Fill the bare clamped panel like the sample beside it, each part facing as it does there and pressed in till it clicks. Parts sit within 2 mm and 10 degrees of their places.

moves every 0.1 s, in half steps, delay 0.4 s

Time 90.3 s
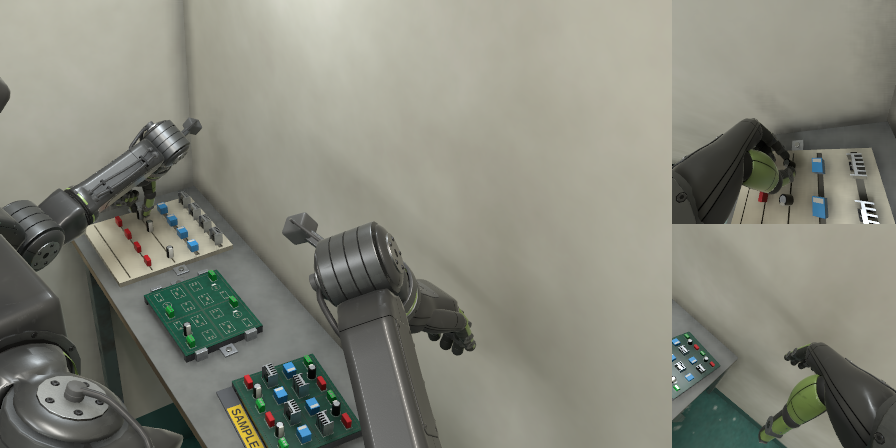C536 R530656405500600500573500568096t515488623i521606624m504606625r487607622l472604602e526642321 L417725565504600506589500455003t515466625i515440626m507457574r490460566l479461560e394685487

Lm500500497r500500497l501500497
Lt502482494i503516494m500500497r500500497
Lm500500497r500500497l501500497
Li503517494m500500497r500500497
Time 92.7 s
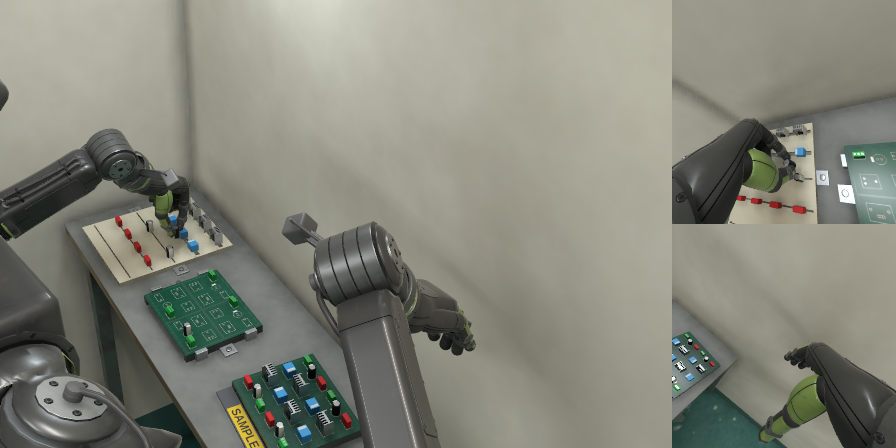C536 R530656405500600500573500568096t515488623i521606624m504606625r487607622l472604602e526642321 L441714538505600496444500417001t515464624i516442626m507455563r490458556l478459551e363690482

L544496451498592499500
L542502455499586497500
L538512459499578497500
L528522469500556500500
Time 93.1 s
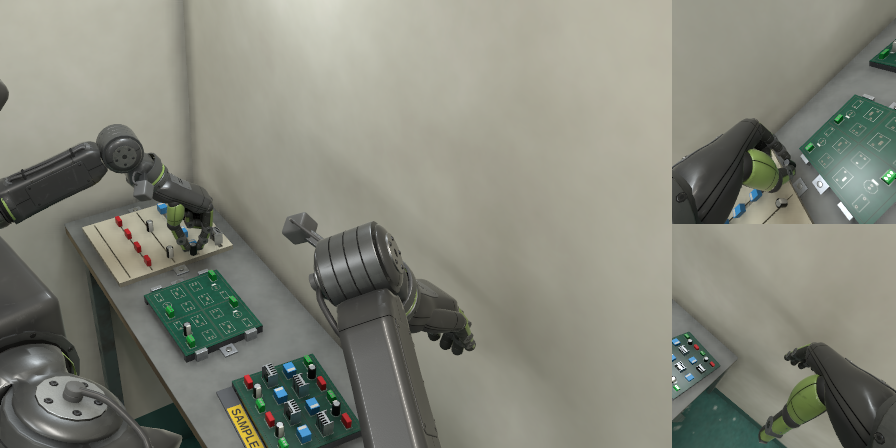C536 R530656405500600500573500568096t515488623i521606624m504606625r487607622l472604602e526642321 L451715527501600494404499472001t515464624i516442626m507455563r490458556l478459551e363684488

L515526481500534500500
L506520489500516500500
L500512496500506500500
hold
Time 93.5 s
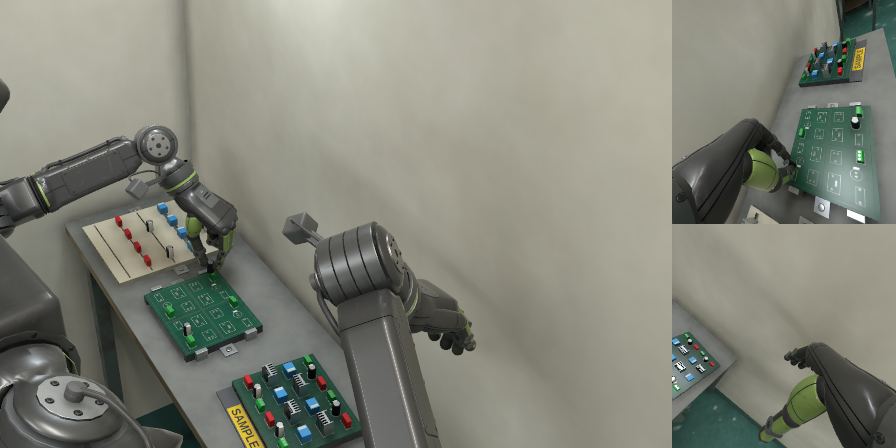C536 R530656405500600500573500568096t515488623i521606624m504606625r487607622l472604602e526642321 L460717518497600494405499533001t515464624i516442626m507455563r490458556l478459551e375681493

hold
hold
L499502502500504500500
L499506502501508498500
